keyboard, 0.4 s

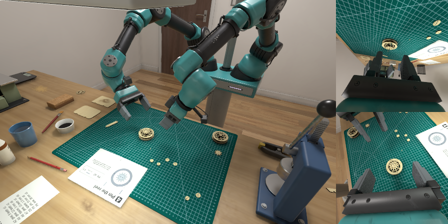R -111 400 606, 60 58 -55, -68 0 -73, 92. L 8 397 543, -53 84 15, -30 -2 -96, 45. Camera 503, 2 55 83, 100 -3 0

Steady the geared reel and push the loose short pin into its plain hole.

R> a2 r4 w2
